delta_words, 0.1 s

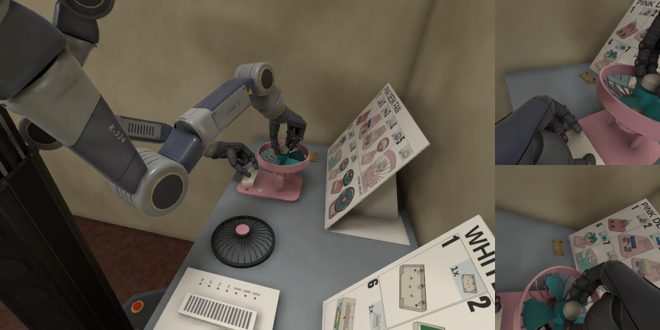R 91 345 633, 0 100 -1, 80 1 60, 30, tips 14 24 125, 24 70 126, 6 68 125, -10 41 62, -21 39 56. L -4 444 671, 62 70 -36, -52 2 -85, 19, tips 19 -23 124, 17 -71 125, 6 -44 73, -9 -40 64, -21 -40 58. Base. Camera 490, -2 54 84, 100 3 0

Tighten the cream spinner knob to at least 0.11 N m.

R right 1 away 1 ccw 27 close 1t500500500i500500500m500500500r500499503l501499502 L left 3 down 11 near 3 tipnear 1 tipleft 1 open 4t496503500i498498500m500500499r500500500l500500500 B500500500
